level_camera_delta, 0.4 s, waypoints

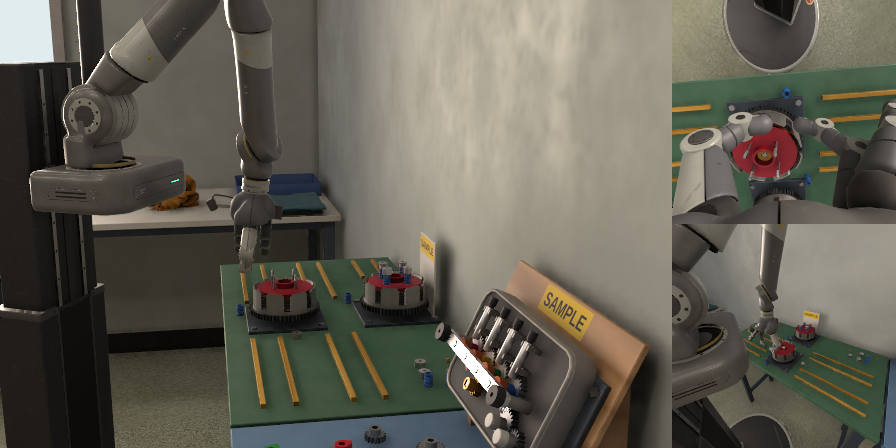R -202 483 1714, -13 99 0, -2 0 100, 25, tips 0 -27 158, 30 124 157, 0 22 160, -30 125 157. Base. Camera 594, 0 22 98, 100 1 0

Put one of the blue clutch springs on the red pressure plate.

R483552506500507501493t500503498i500498501m500496498r500498502 B500500500
